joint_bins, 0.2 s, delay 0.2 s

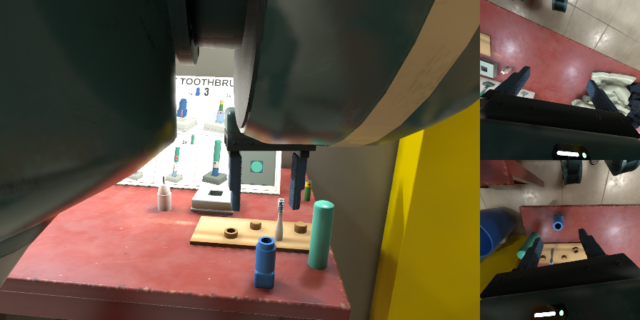R joints 77 67 -81 136 -96 92 -114, 312 -233 127, -1 0 -100, -6 100 0, 70. L joints 91 46 -64 111 -79 115 -112, 399 196 294, 0 0 -100, 0 100 0, 110. Torso joints 334. Base. Camera -99 -166 301, 96 -7 -28, -6 -100 3

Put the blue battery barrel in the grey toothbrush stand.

127 128 127 128 127 127 128 162 128 128 128 128 128 128 128 255 128 128 128 128
